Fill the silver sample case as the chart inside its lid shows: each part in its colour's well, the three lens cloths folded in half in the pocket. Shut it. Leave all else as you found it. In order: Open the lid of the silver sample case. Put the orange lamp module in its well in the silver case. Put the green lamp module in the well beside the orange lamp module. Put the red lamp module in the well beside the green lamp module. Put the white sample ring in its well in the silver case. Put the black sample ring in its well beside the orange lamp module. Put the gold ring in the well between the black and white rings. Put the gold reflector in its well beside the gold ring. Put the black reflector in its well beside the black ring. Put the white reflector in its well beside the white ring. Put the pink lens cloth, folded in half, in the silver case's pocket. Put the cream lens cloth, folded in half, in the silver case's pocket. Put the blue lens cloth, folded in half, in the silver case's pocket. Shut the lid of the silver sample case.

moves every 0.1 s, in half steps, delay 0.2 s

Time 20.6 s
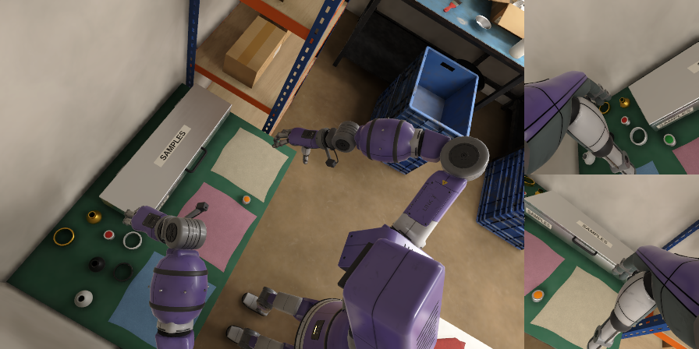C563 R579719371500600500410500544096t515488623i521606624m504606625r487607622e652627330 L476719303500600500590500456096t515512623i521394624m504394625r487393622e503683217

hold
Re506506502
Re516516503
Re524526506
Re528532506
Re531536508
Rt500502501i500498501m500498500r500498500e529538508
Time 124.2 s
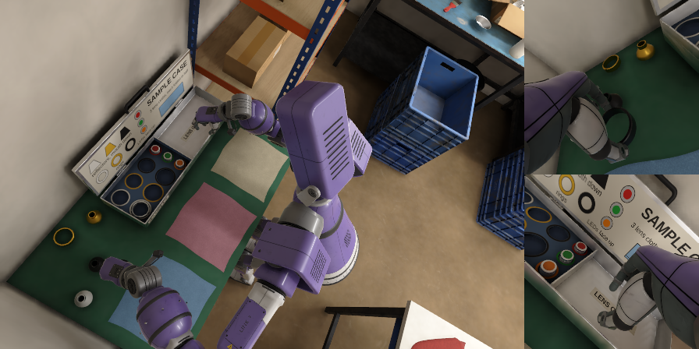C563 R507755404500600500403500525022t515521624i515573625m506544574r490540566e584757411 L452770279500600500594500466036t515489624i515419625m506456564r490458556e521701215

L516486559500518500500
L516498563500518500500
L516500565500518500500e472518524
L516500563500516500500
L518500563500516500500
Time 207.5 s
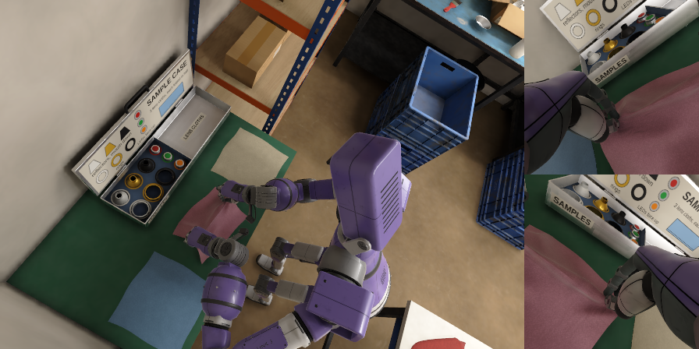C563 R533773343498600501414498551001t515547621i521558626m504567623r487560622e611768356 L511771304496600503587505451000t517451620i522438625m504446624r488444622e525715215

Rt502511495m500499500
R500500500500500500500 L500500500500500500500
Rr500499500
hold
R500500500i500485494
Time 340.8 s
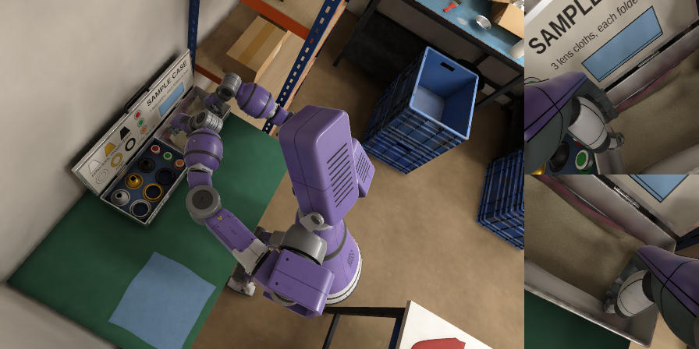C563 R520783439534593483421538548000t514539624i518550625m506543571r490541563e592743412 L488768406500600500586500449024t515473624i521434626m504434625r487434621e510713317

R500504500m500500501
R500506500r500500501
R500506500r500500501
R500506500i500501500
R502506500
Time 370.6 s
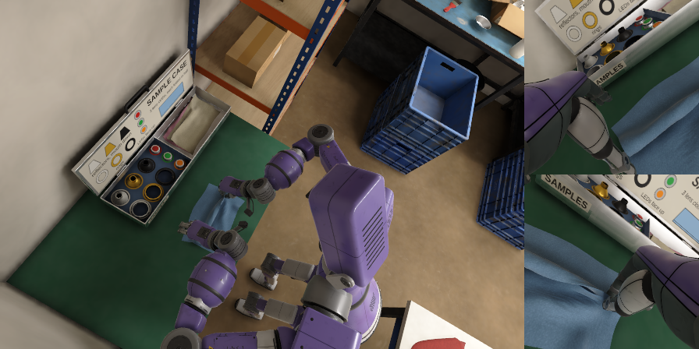C563 R533784351498600502413497549000t515541624i516556626m507545563r490543556e611725390 L512774308499600500587501451096t515512623i521398625m504394625r487393622e504717226

L512534497498502494500
L508524497498502496500
hold
L502504500
L500500500
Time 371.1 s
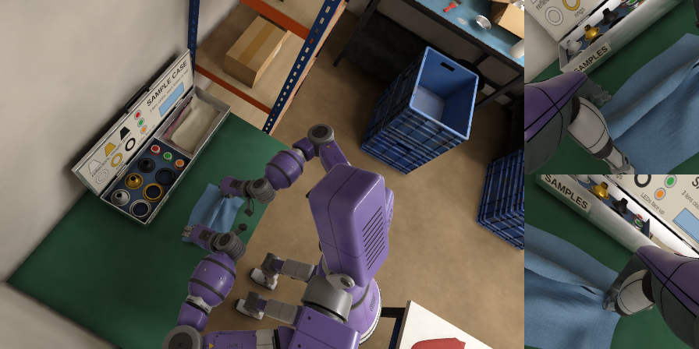C563 R533784351498600502413497549000t515541624i516556626m507545563r490543556e611725390 L515782308505600498586495449096t515512623i521398625m504394625r487393622e505721227

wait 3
L500502500
L500504500
L500506500
L500506500
L500506500
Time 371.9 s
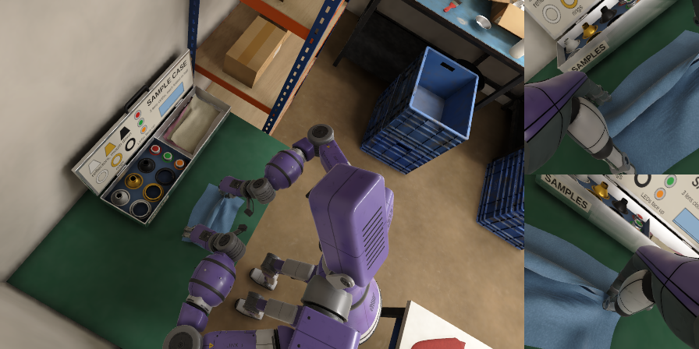C563 R533784351498600502413497549000t515541624i516556626m507545563r490543556e611725390 L515783308505600498586495449096t515512623i521398625m504394625r487393622e505721227

L500506500498498500500
L500506500
L500508500
L500508500
L500506500
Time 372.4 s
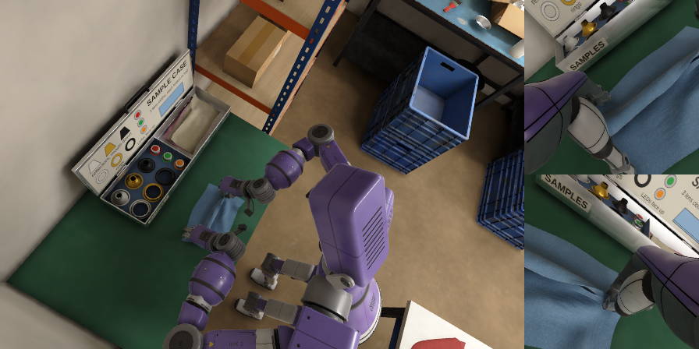C563 R533784351498600502413497549000t515541624i516556626m507545563r490543556e611725390 L515785308505600497586494450096t515512623i521398625m504394625r487393622e505722227

L500506500
L500506500500500498500
L500500500500500500500
hold
L500500500500500498500
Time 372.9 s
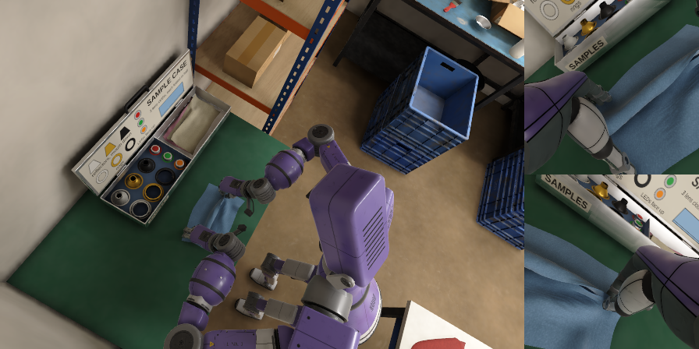C563 R533784351498600502413497549000t515541624i516556626m507545563r490543556e611725390 L515786308504600497586495450096t515512623i521398625m504394625r487393622e505722227

hold
hold
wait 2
L496502504
L491502509
L489502511
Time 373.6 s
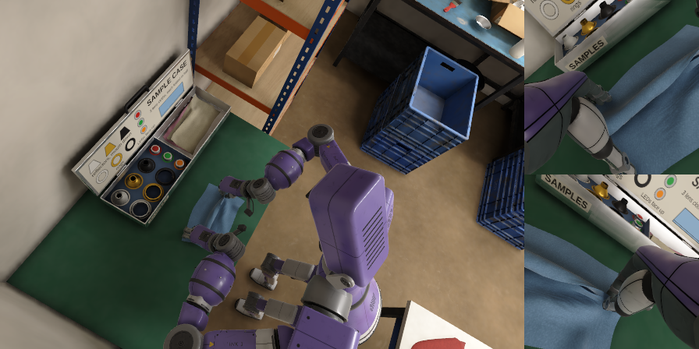C563 R533783351498600502413497549000t515541624i516556626m507545563r490543556e611725390 L514786308505600497586494450096t515512623i521398625m504395625r487393622e505722227

L487504511
L487502509
L487502509m501495499
L485504509m501494499
L487502509
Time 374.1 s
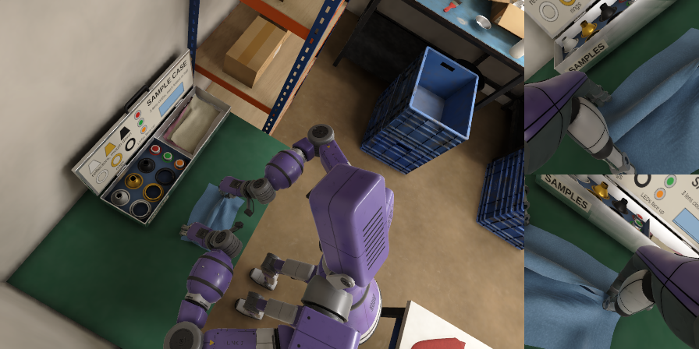C563 R533784351498600502413497549000t515541624i516556626m507545563r490543556e611725390 L511786310505600497586494450096t515512623i521398625m504397626r487393622e505722229

L487502511m500493499
L487502513
L489502513m500495499
L489502511
L489502511m500496500
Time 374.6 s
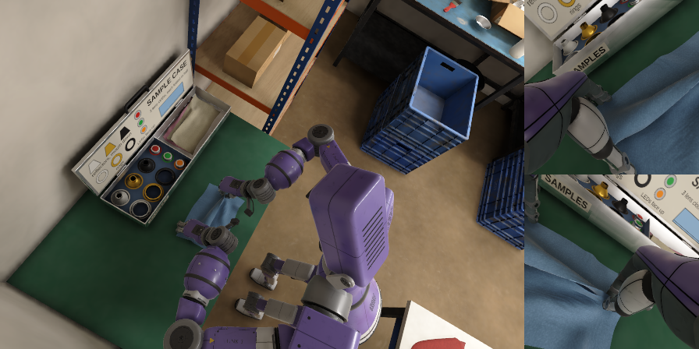C563 R533784351498600502413497549000t515541624i516556626m507545563r490543556e611725390 L508786313505600497586494450096t515512623i521398625m504393625r487393622e505721231

L487502511
L487502511i500496499
L489502511m500497500
L493502509
Lm499498500
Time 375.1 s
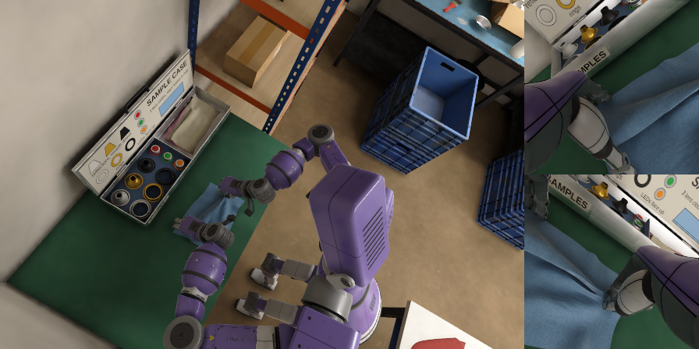C563 R533783351498600502413497549000t515541624i516556626m507545563r490543556e611725390 L505786316505600497586494450096t515512623i521395625m504392625r487393622e505721232

hold
hold
Lm500499500
hold
hold
hold
hold
Lm501500500
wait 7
Lm500501500
hold
L500500500500500500500
L500498500
L502494500m500501501
L502488498
L502482498500502500500
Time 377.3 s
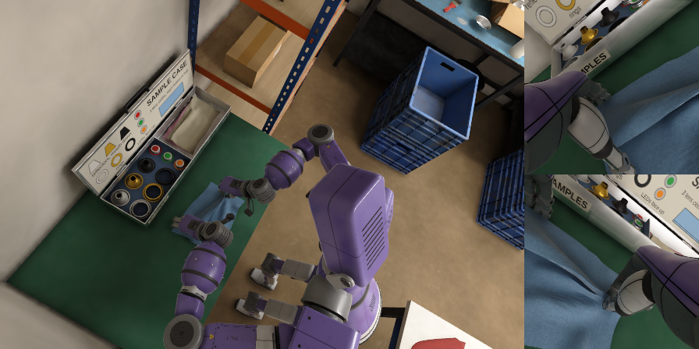C563 R533784351498600502413497549000t515541624i516556626m507545563r490543556e611725390 L505786316505600497586495450096t515512623i521394624m504393625r487393622e505721233

L504482496502502502500
L506482494502502504500m500500499
L510484493502502504500
L510488493502500504500
L508494493502500504500
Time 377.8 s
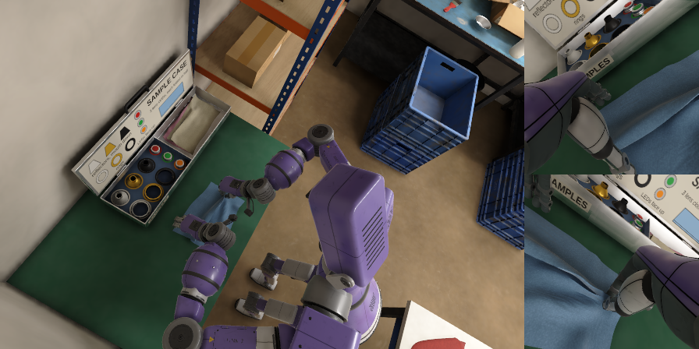C563 R533784351498600502413497549000t515541624i516556626m507545563r490543556e611725390 L506781315503600499586497449096t515512623i521394624m504394625r487393622e504719231

L506496496
hold
hold
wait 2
Li499500500m500510500r500503501
Li497500500m500534493r500524499
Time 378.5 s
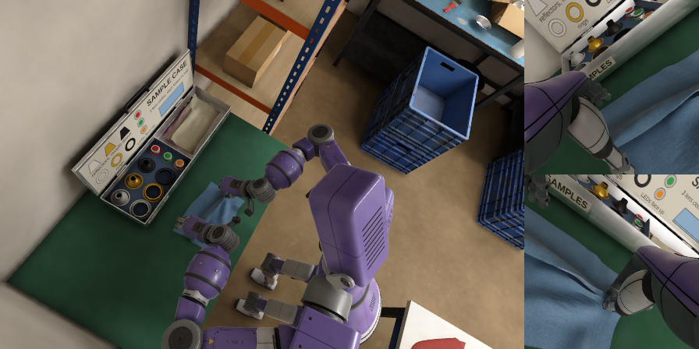C563 R533784351498600502413497549000t515541624i516556626m507545563r490543556e611725390 L507780314501600500586499449096t515512623i521394624m504394625r487393622e504719230

Li495501500m501555472r502558481
Lm502549457r503560455
Lm502527462r502538449
Li499500500m501508479r501511466
Lm500502493r501501485
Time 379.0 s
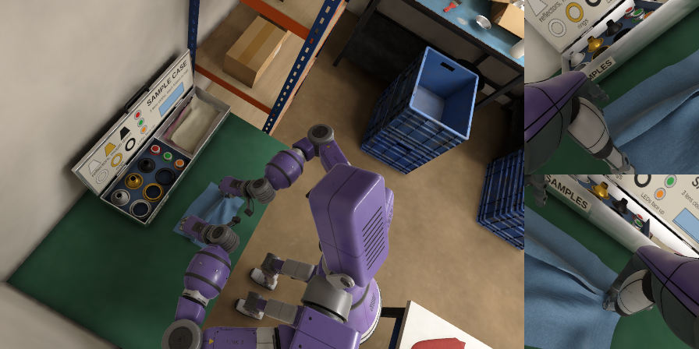C563 R533784351498600502413497549000t515541624i516556626m507545563r490543556e611725390 L507780314501600500586499449072t515512623i516394624m506455585r489459582e504719230

Lm500500495
Lt500491501i500503501m500500496
L502502500t500486501i500509501
L504502498t500485501i500511501r500499499
L508502495t500487500i500512500
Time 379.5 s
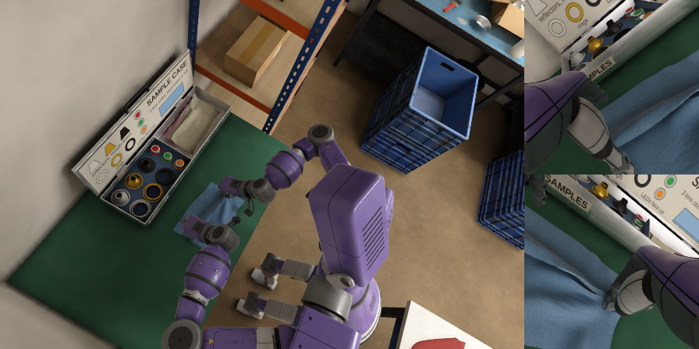C563 R533784351498600502413497549000t515541624i516556626m507545563r490543556e611725390 L507780314501600500586499449062t515504624i515399625m506456575r490460567e504719230

L508502495t500487500i500512500
L510502495t500493500i500514500
L510504495500502502500t500493500i500512500
L508506495t500495500i500506500
L508506495t500497500i500504500
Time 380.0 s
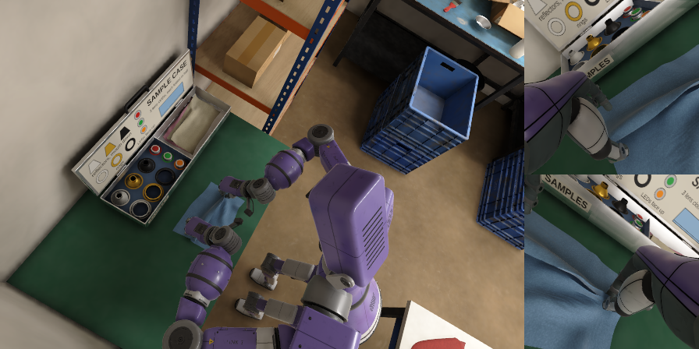C563 R533784351498600502413497549000t515541624i516556626m507545563r490543556e611725390 L510780313500600500585500448035t515488624i516419625m506457574r490459566e504720230

L506506496t500501500i500501500
L502508498t500492499i500511499m500500498r500500499
L500508500t500499500i499500500m501500500r499500500
L500506500t500499500m500500501
Lm500500501r500500501
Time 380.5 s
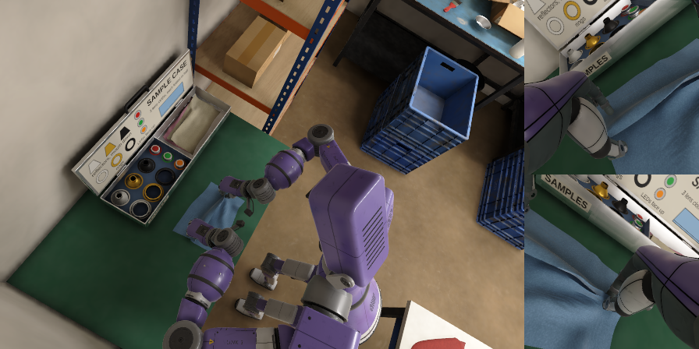C563 R533784351498600502413497549000t515541624i516556626m507545563r490543556e611725390 L511782312500600500585500448024t515481624i515428625m506457573r490459565e505721229

hold
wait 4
L500502500
hold
L502504500
L502506500
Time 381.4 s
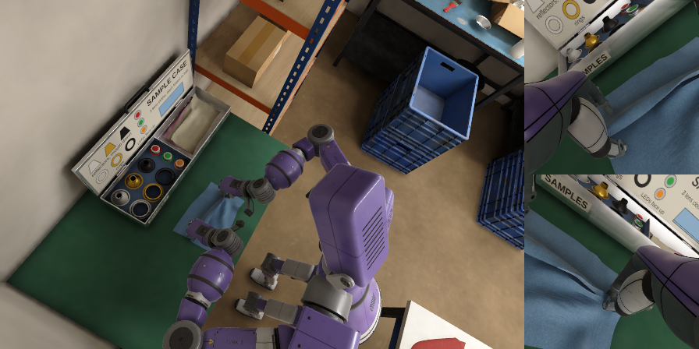C563 R533784351498600502413497549000t515541624i516556626m507545563r490543556e611725390 L511783312500600500585500448029t515483624i515423625m506457574r490459566e505721229

L500508500
L500508500
L500508500500498500500
L500508500
L500506500
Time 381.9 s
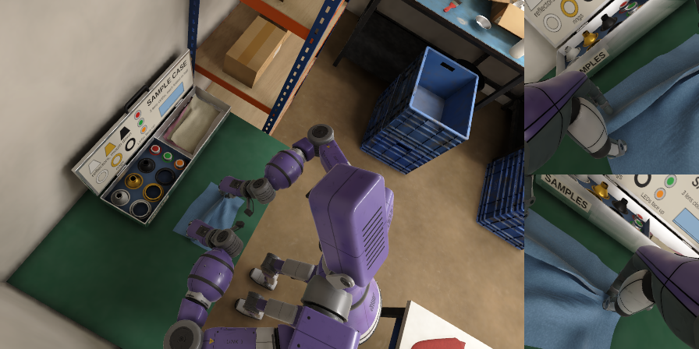C563 R533784351498600502413497549000t515541624i516556626m507545563r490543556e611725390 L511785312500600500585500448029t515483624i515423625m506457574r490459566e505722229

L502506500
L502508500
L500508500
L500508500
L500506500
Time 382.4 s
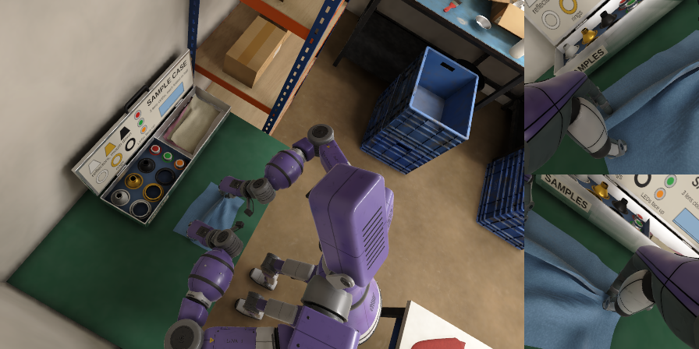C563 R533784351498600502413497549000t515541624i516556626m507545563r490543556e611725390 L511787312500600500586500449029t515483624i515423625m506457574r490459566e505723230

L500500500
Li501500500
hold
hold
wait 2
Lt500497500
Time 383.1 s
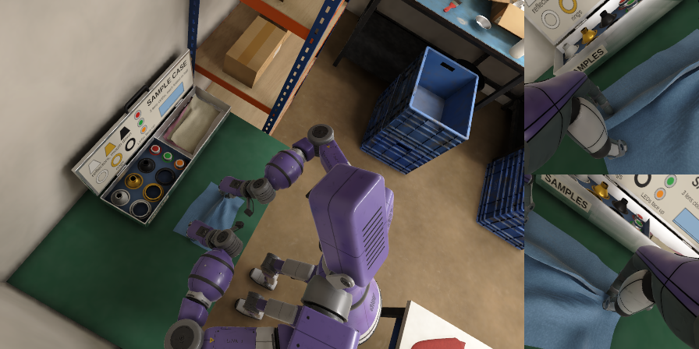C563 R533784351498600502413497549000t515541624i516556626m507545563r490543556e611725390 L511787312500600500586500449029t515484624i515423625m506457574r490459566e505723230

Lt502485500
hold
Li500500501
hold
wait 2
Lt500499500
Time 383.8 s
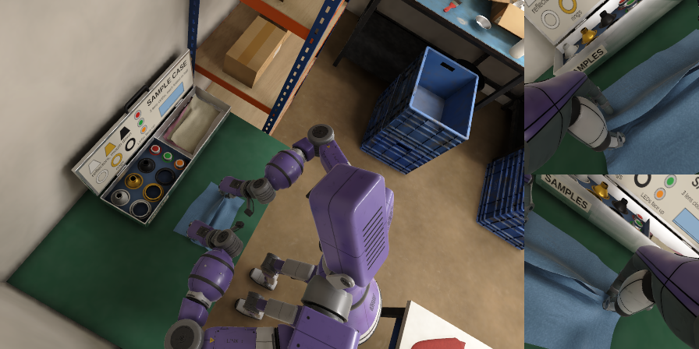C563 R533784351498600502413497549000t515541624i516556626m507545563r490543556e611725390 L511787312500600500586500448016t517470624i515423626m506457574r490459566e505723230

hold
hold
L500502500500500502500
L500502500502500504500
hold
hold
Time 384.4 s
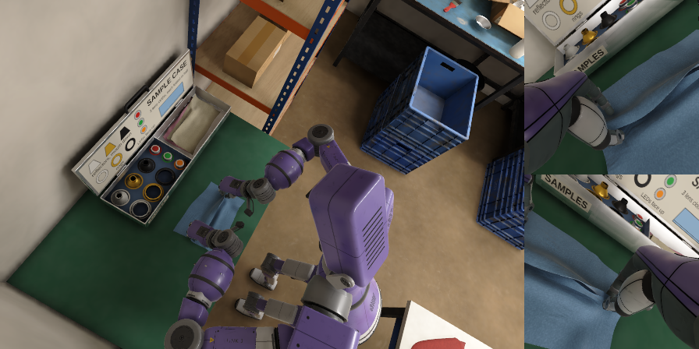C563 R533784351498600502413497549000t515541624i516556626m507545563r490543556e611725390 L511787312499600500586501448014t517469624i516424626m506457574r490459566e505723230

hold
Lt500492500
hold
Lt501489500
L498502500t501484497
Lt501481495
Lt500491497
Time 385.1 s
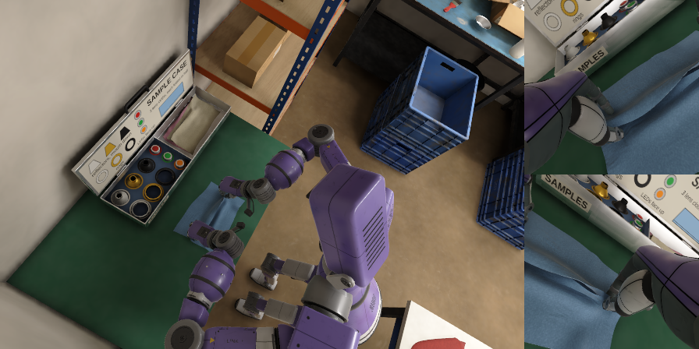C563 R533783351498600502413497549000t515541624i516556626m507545563r490543556e611725390 L511786312498600501586502448009t517464626i515423626m506457574r490459566e506724230

Lt500504501
Lt500510503
Lt500509502
hold
hold
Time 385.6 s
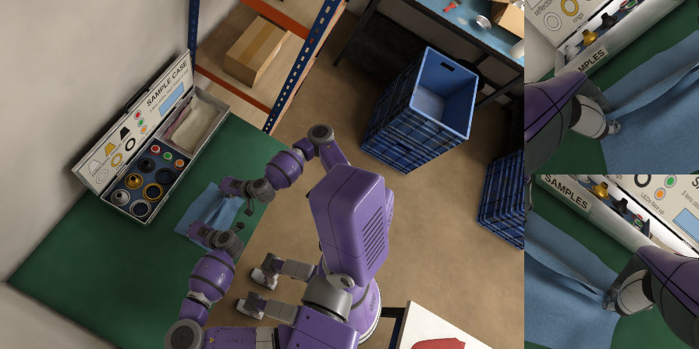C563 R533784351498600502413497549000t515541624i516556626m507545563r490543556e611725390 L511787312498600501586502449001t517456624i515423626m506457574r490459566e506724230

hold
hold
L500502500498500498500
hold
hold
Li505505499
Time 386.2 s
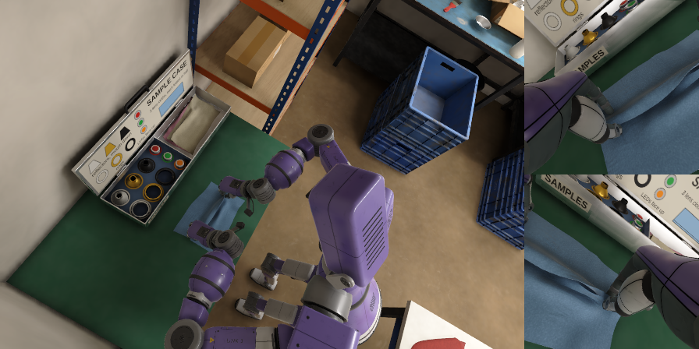C563 R533783351498600502413497549000t515541624i516556626m507545563r490543556e611725390 L511787312499600500586501449005t517460624i515423626m506457574r490459566e506723230

Li506512499
L500502500
hold
Lt500501500i500505500
hold
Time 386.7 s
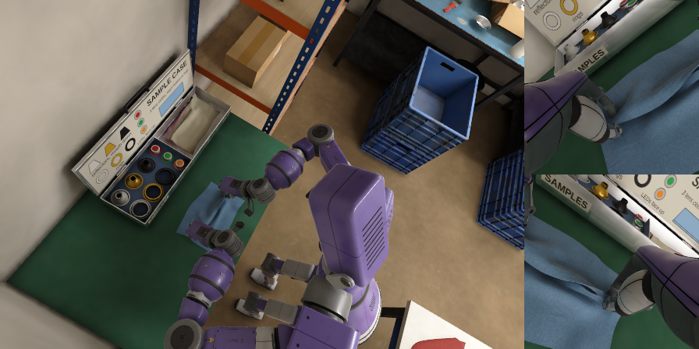C563 R533784351498600502413497549000t515541624i516556626m507545563r490543556e611725390 L511787312499600500586501449001t517460624i521431626m506457574r490459566e506723230

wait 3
L502502498500500502500t498497500i494503499
L502502498502500504500
Lt498496500i495504499
Lt499495500i499505500
Lt499495500
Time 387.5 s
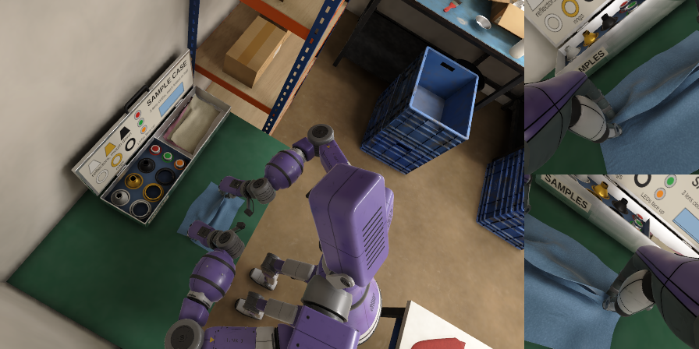C563 R533784351498600502413497549000t515541624i516556626m507545563r490543556e611725390 L511787312497600502586503448000t516460625i516434625m506457574r490459566e506724230

Lt499494500i501506500
Li501508499
Lt499497499i501507499
Lt499484495i502515496m500500499r500500499
Lt501473490i504524491m500500497r500500497
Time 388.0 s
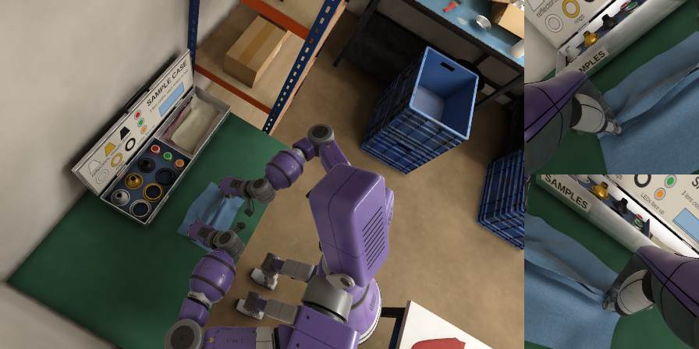C563 R533784351498600502413497549000t515541624i516556626m507545563r490543556e611725390 L511786312497600502586503449000t517458626i515435627m506457574r490459566e506724230

Lt503466484i506531486
Lm500500497r500500497
Lm500500497r500500497
Lm500500497
L500502500498500496500m500500497r500500497
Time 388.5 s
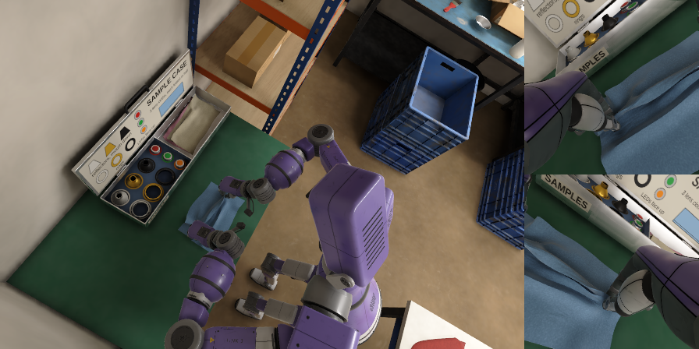C563 R533784351498600502413497549000t515541624i516556626m507545563r490543556e611725390 L511786312497600502586504449000t516452625i515437626m506456571r490459562e506724230

L498502500495500492500m500500497r500500497
Lt502471486m500500497
L500502500m500500497r500499497
Lm500500497
Lm500500497
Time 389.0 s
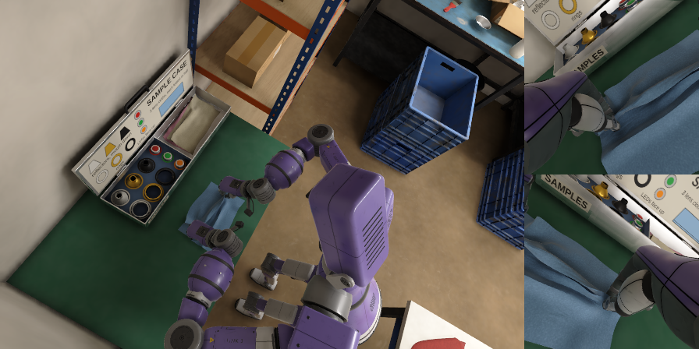C563 R533784351498600502413497549000t515541624i516556626m507545563r490543556e611725390 L511786312500600500586500448000t516452624i515437626m506455567r490459558e505723230

Li503516494r500499499
Li503494500
Li502489502
Li503488502
Li504488501
hold
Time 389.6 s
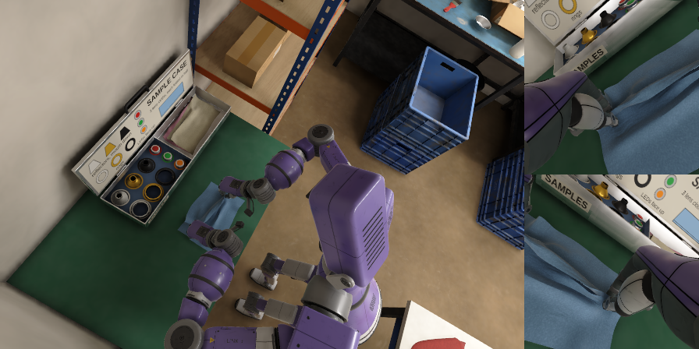C563 R533783351498600502413497549000t515541624i516556626m507545563r490543556e611725389 L512786312500600500586500448000t517441621i517426627m506454564r490458556e505723230

Li503492500
Li501491499
Li501491499
Li501492499
Li501491498
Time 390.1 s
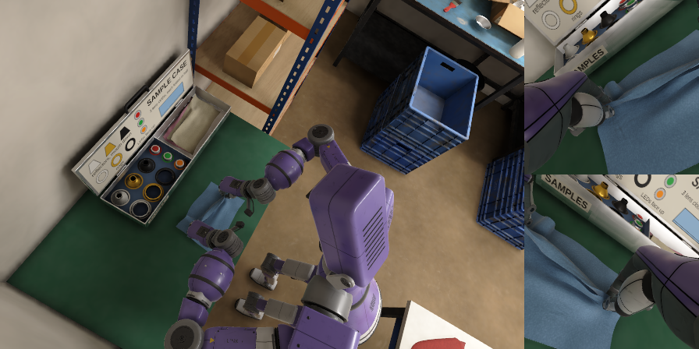C563 R533783351498600502413497549000t515541624i516556626m507545563r490543556e611725390 L511786312500600500586500449000t519430615i520414627m506453564r490458556e505723230

Li501491498
Li500494499
hold
hold
hold
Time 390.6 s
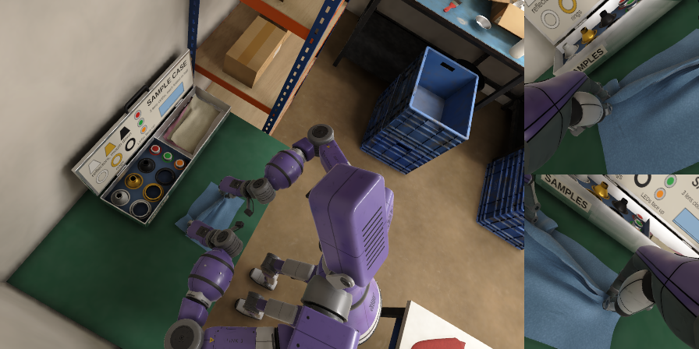C563 R533784351498600502413497549000t515541624i516556626m507545563r490543556e611725390 L511787312500600500586500449000t519425612i521403626m506454564r490458556e505723230

L500500500498500496500
L498498500497500492500
L498498500498500494500
L500500500
hold
hold
